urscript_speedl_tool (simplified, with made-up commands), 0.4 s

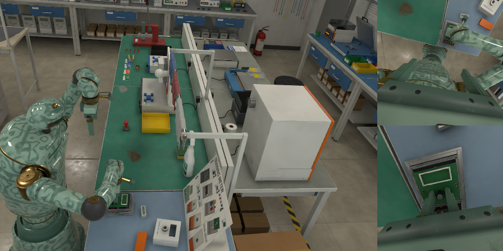R -247 1259 1080, 0 100 0, 10 0 -100, 26. L -344 853 1141, 0 100 0, 12 0 -99, 110. Base. Camera 2107, 6 58 81, 100 -9 0

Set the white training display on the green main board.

right: speedl(in_tool([0.039, 0.016, -0.072, 0.00, 0.00, -0.02]), a=5)
right: rq_move(158)
left: speedl(in_tool([0.000, 0.000, 0.000, 0.00, 0.00, 0.00]), a=5)
left: rq_move(0)
set_base([0.000, 0.000, 0.000])
